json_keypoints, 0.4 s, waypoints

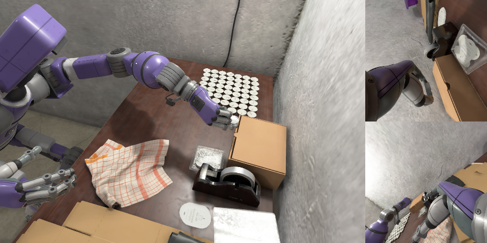R 532 -227 192, 31 94 -17, 95 -31 4, 96, tips 15 -12 123, 21 106 124, 4 106 125, -13 107 122. L 886 90 141, 84 36 -41, -41 91 -5, 20, tips 15 -22 124, 15 -69 125, 6 -44 66, -10 -42 59. Camera 868 -444 607, -17 71 -68, 96 28 4
{"right": {"points": [495.4, -339.1, 212.1, 477.1, -209.0, 189.5, 587.5, -244.5, 193.9], "thumb": [14.9, -12.0, 123.1], "index": [21.1, 105.6, 124.2], "middle": [3.9, 106.3, 125.3], "ring": [-12.6, 106.7, 121.6]}, "left": {"points": [785.4, 47.5, 190.3, 878.1, 108.6, 140.6, 894.6, 72.0, 142.4], "thumb": [14.8, -21.7, 124.2], "index": [15.1, -69.5, 125.2], "middle": [6.4, -44.4, 66.4], "ring": [-10.0, -41.8, 58.9]}}

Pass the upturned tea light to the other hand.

{"right": {"points": [495.4, -339.1, 211.1, 477.1, -209.0, 188.5, 587.5, -244.5, 192.9]}, "left": {"points": [785.5, 47.4, 189.4, 881.3, 101.7, 140.0, 891.6, 78.7, 141.1], "thumb": [14.9, -26.9, 123.3], "index": [15.4, -64.1, 124.5], "middle": [6.4, -44.1, 65.8], "ring": [-10.0, -41.2, 59.0]}}
